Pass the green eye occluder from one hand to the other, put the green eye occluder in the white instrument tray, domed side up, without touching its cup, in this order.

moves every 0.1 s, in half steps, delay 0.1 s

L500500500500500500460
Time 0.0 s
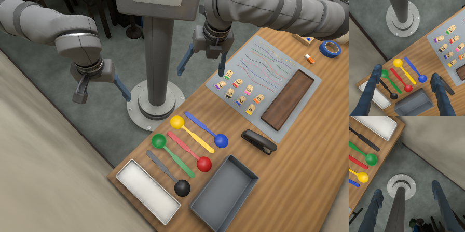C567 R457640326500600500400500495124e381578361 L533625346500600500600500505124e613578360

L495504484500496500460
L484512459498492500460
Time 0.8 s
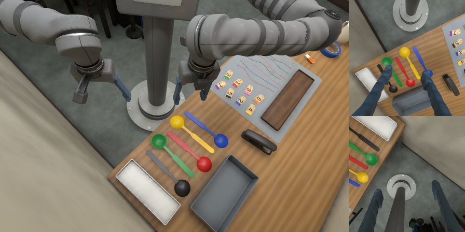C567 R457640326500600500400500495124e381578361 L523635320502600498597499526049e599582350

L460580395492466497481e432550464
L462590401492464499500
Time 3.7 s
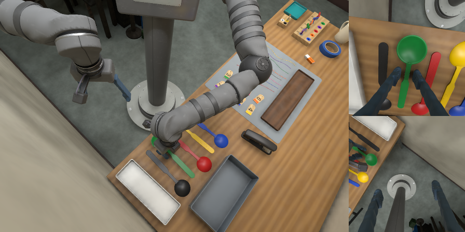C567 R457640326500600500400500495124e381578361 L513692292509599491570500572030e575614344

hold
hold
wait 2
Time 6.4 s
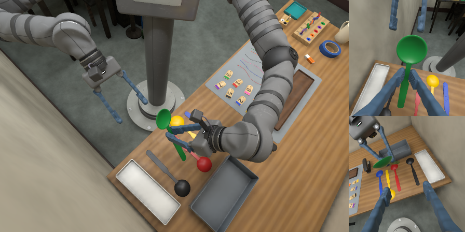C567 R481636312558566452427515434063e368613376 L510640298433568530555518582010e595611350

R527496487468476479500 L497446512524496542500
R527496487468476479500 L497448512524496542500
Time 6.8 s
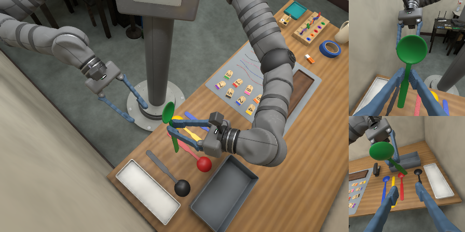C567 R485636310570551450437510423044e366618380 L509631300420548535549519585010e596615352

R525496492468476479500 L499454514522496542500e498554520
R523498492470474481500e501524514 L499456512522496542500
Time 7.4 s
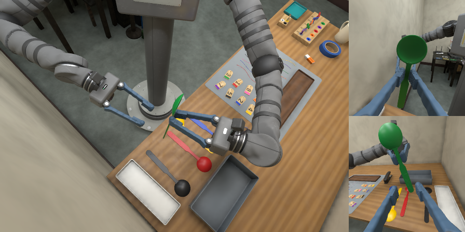C567 R492635308588524458458496409044e367625384 L509619304408508538538517591010e595628357

R512498495477486486500 L501476506515498529500
R508498497485490491500 L500486504510498517500
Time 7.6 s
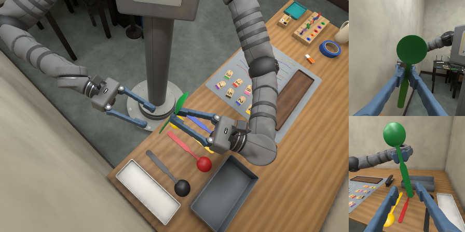C567 R493635308591516462463491408044e369631385 L509616304407495537535516592010e594632359

R504498500
hold
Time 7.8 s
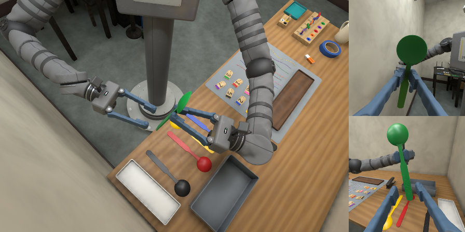C567 R494635307593511464466487407044e372637386 L509615305407488536534515593010e593635361

hold
hold
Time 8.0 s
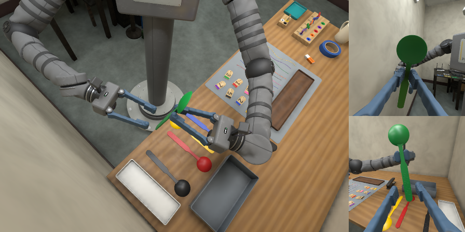C567 R494634307593510465467486407044e373638386 L509614305407487535533514593010e593636361

R516502495
R533502489
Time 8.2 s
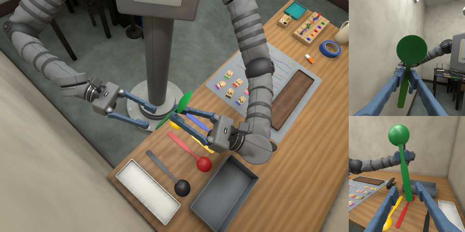C567 R494634307593510465466486407044e373638386 L509614305407487535534514593010e593636361

R547504484500502500500
R546504482
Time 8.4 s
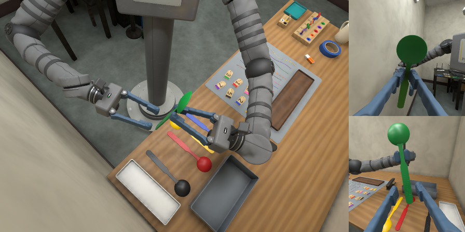C567 R499635306593510465466486407044e376638383 L509614305407487535534514593010e593636361

R537504486
R525504490
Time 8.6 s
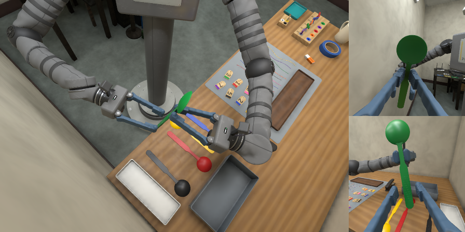C567 R503635304593510465466486407044e378638380 L509614305407487535534514593010e593636361

hold
hold
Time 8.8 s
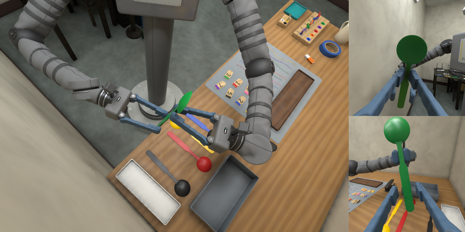C567 R504635304593510464466486407044e379638380 L509614305407487535534514593010e593636361

hold
R500500500498500500460
R500500500498500500460
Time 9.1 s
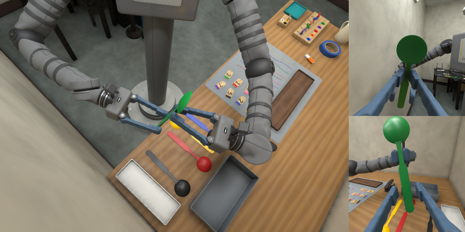C567 R504635303593510464466486407044e379638379 L509614305407487535534514593010e593636361

R500500500500500500460
hold
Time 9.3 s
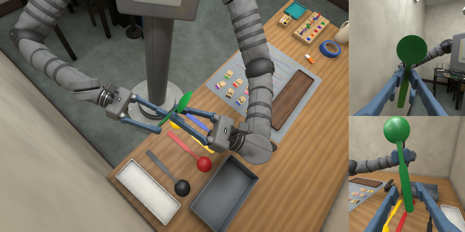C567 R504635303593510464466485407042e379638379 L509614305407487535534514593010e593636361

R500500500500500500467
hold
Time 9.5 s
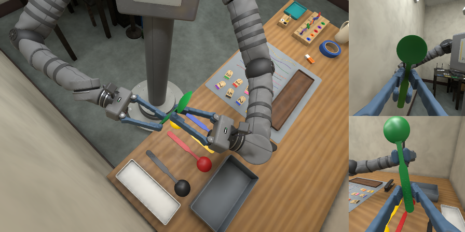C567 R504635303593510464466486407021e379638379 L509614305407487535534514593010e593636361

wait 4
L500500500500500500529
hold
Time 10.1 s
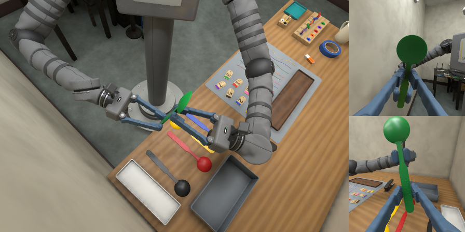C567 R504635303593510464466486407020e379638379 L509614305407487535534514593010e593636361

hold
hold
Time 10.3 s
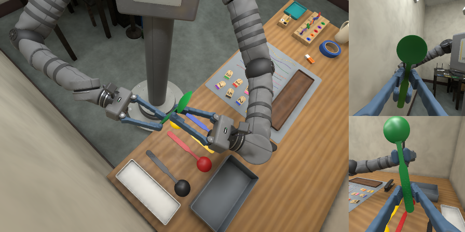C567 R504635303593510464466485407020e379638379 L509614305407487535533514593019e593636361

hold
hold
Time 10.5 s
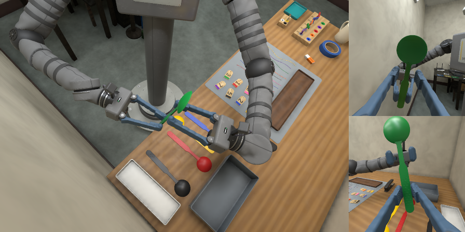C567 R504635303593510464466485407020e379638379 L509614305407487535533514593039e593636361

L512502497500500500520
L533504489
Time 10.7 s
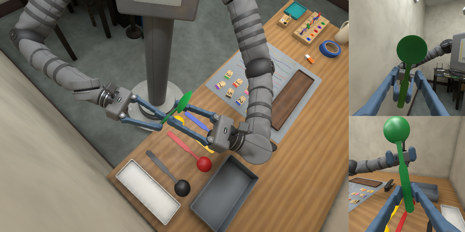C567 R504635303593510464466486407020e379638379 L510615305407487535534514593055e594636361

R500500500502502504500 L560508476
R494502501507504511500e476442478 L585512466
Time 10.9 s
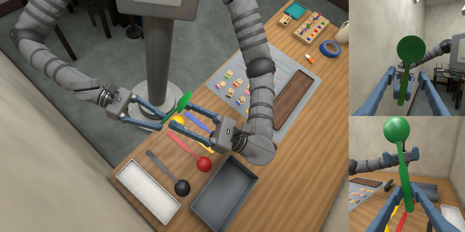C567 R504635303593510464465486407020e379638379 L514615303407487535533514593059e595634360

R488506497514506521500 L599516460
R479510488521510528500 L607516460
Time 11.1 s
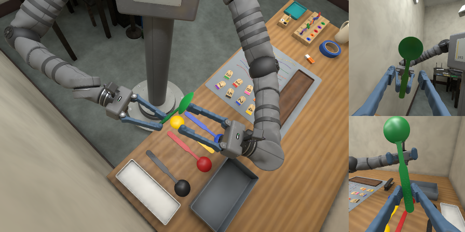C567 R504636304592514463465487407020e378635378 L520616301407487535533514593059e595632360

R474514478523512532500 L599514462
R469520467525512534500 L585512468
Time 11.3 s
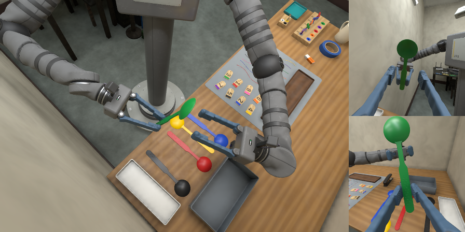C567 R501637302588527461463490408020e374623374 L532618296407487535533514593059e596625357

R468526457526512536500 L558506478
R467530451526512536500 L531502489
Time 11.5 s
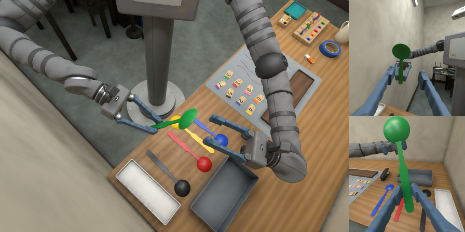C567 R499639300585535461461492408020e374621372 L537619294407486535533514593059e596623355

R467534445526514536500
R464538441526514536500
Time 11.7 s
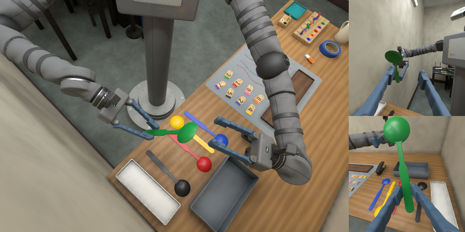C567 R497641295579547461458495409020e376616369 L539619293407487535533514593059e595620354

R464544437526514538500
R466546435526512538500
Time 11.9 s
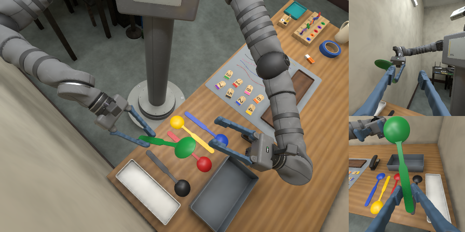C567 R493645290572558462455497411020e378611365 L539619293407487535533514593059e595620353

R468550435526512536500
R468556435524514536500
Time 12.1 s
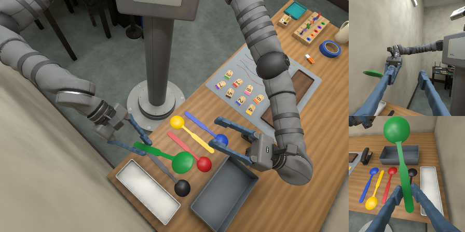C567 R490649284564569465452499412020e383607361 L539619293407487535533514593059e595620353

R468560437524514536500
R470562439524514536500
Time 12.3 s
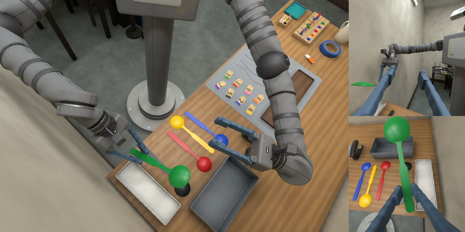C567 R488654279555577468449501414020e388604356 L539619293407487535534514593059e595620353

R473566444524514536500
R475568450524512536500
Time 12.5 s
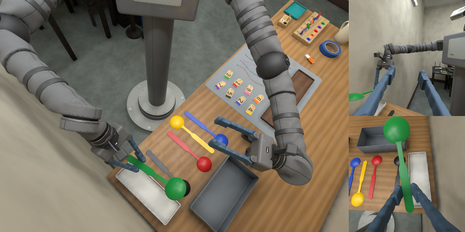C567 R484661272543587474444502417020e400602350 L539619293407487535534514593059e595620353

R478572460524512538500
R483574467524512538500
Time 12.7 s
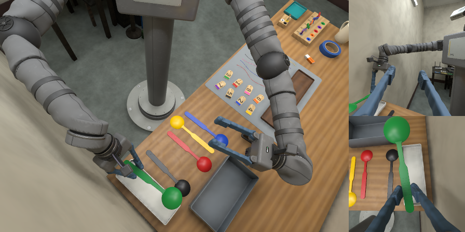C567 R482668268532592479442502419020e410601347 L539619293407487535534514593059e595620353

R488568477521512534500
R491560487517512529500
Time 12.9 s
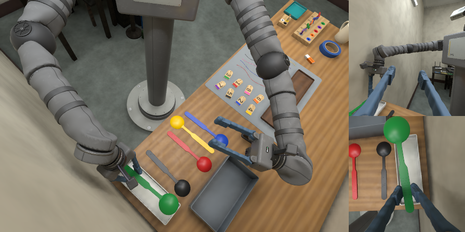C567 R481672266524596484439502421020e415601346 L539619293407487535534514593059e595620353

R493542495512508521500
R498524498
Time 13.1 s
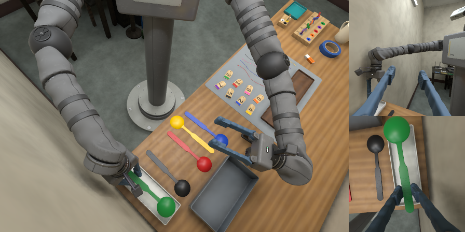C567 R480677265516598489436501423020e426602344 L539619293407487535534514593059e595620353

hold
hold
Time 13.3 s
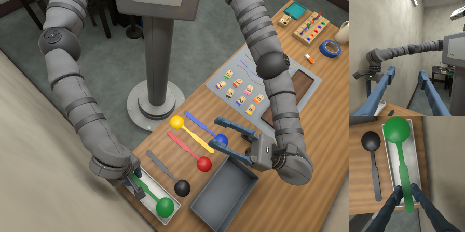C567 R480679265512599490436500423020e432603344 L539619293407487535534514593059e595620353

hold
hold
R500514502
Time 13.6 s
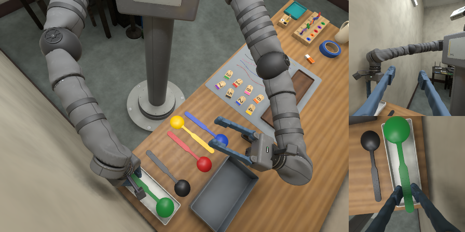C567 R480679265512599490436500423020e432603344 L539619293407487535533514593059e595620353

R500528502
R500542502
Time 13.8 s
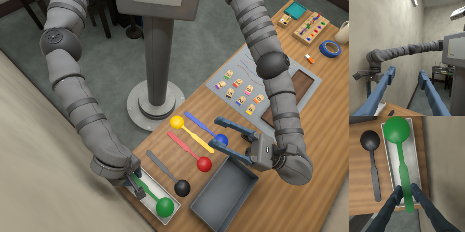C567 R480681265512599490436500423020e433604344 L539619293407487535533514593059e595620353

R500548500
R500544500
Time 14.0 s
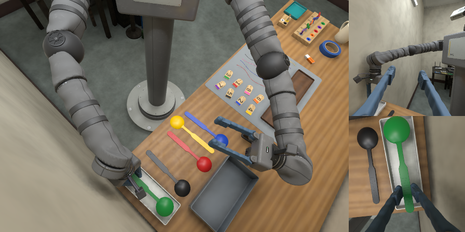C567 R480685265512599490436500423020e434606344 L539619293407487535533514593059e595620353

R500536500
R500524500
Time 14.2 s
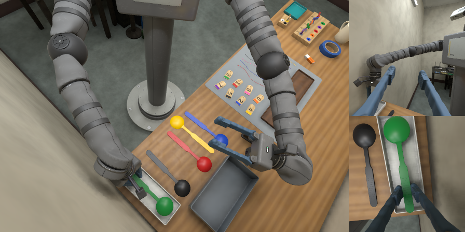C567 R480689265512599490436500423020e435608345 L539619293407487535533514593059e595620353

R500514500
hold
